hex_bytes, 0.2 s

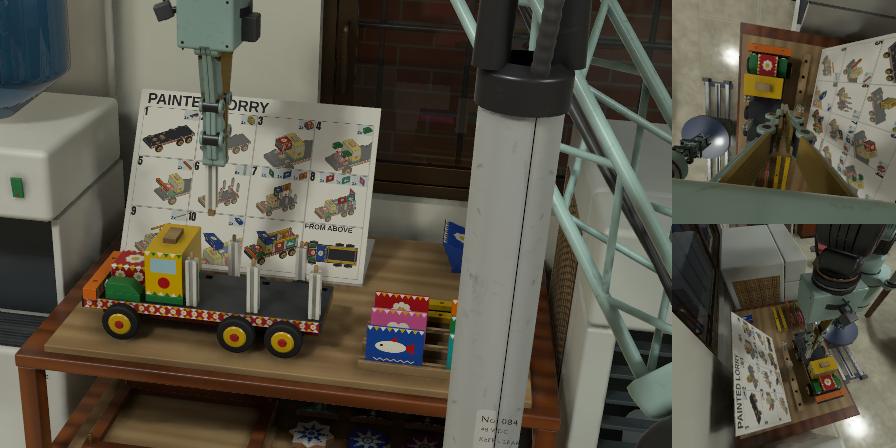R -158 483 1375, -1 100 2, 15 -2 99, 4. Camera 756, 2 40 92, 100 -4 0

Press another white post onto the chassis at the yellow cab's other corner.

7B876F930800800800FFF
